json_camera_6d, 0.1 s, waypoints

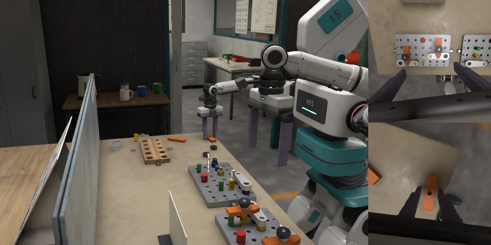R 137 77 1785, 1 95 30, 93 -12 35, 45. L 224 80 907, 0 95 30, -37 -28 89, 128. Base. Camera 1476, 0 -95 -30
{"right": {"position": [0.137, 0.077, 1.785], "rotation": [-0.366, -0.281, 0.887, 0.930, -0.117, 0.347], "gripper": 0.045}, "left": {"position": [0.224, 0.080, 0.907], "rotation": [-0.930, 0.114, -0.350, -0.368, -0.278, 0.887], "gripper": 0.128}, "base": [0.000, 0.000, 0.000]}

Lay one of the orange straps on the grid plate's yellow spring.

{"right": {"position": [0.137, 0.077, 1.785], "rotation": [-0.371, -0.281, 0.885, 0.928, -0.116, 0.353], "gripper": 0.000}, "left": {"position": [0.225, 0.080, 0.906], "rotation": [-0.930, 0.114, -0.350, -0.368, -0.279, 0.887], "gripper": 0.128}, "base": [0.000, 0.000, 0.000]}
